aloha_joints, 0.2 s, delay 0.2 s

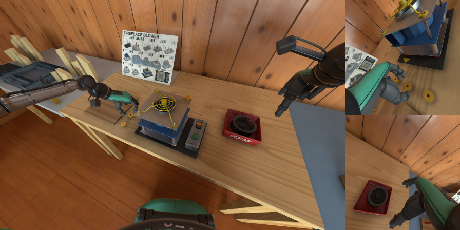R joints 110 82 -88 132 -116 95 -99, 438 -323 228, 0 0 -100, 82 -57 0, 96, tips 15 -12 123, 23 106 124, 6 106 126, -10 40 66, -22 39 60. L joints 84 65 -91 90 111 -48 -48, 534 263 43, 1 0 -100, -50 87 -1, 40, tips 15 -19 125, 24 -74 126, 7 -74 125, -10 -40 66, -21 -39 60. Torso joints 233. Base. Head 4 41. Camera 142 6 481, 66 5 -75, 7 -100 -1
[1.469, 1.141, -1.585, 1.579, 1.942, -0.830, -0.833, 0.42, 0.015, -0.019, 0.125, 0.024, -0.074, 0.126, 0.007, -0.074, 0.125, -0.010, -0.040, 0.066, -0.021, -0.039, 0.060, 1.924, 1.434, -1.544, 2.303, -2.031, 1.652, -1.731, 1.00, 0.015, -0.012, 0.123, 0.023, 0.106, 0.124, 0.006, 0.106, 0.126, -0.010, 0.040, 0.066, -0.022, 0.039, 0.060, 0.233, 0.000, 0.000, 0.000, 0.070, 0.717]

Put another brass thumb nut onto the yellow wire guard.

[1.421, 1.121, -1.586, 1.549, 1.943, -0.794, -0.875, 0.42, 0.016, -0.019, 0.125, 0.024, -0.074, 0.125, 0.007, -0.074, 0.125, -0.010, -0.040, 0.066, -0.021, -0.039, 0.060, 1.924, 1.434, -1.544, 2.303, -2.031, 1.652, -1.731, 1.00, 0.015, -0.012, 0.123, 0.023, 0.106, 0.124, 0.006, 0.107, 0.125, -0.010, 0.040, 0.066, -0.021, 0.039, 0.060, 0.233, 0.000, 0.000, 0.000, 0.070, 0.716]
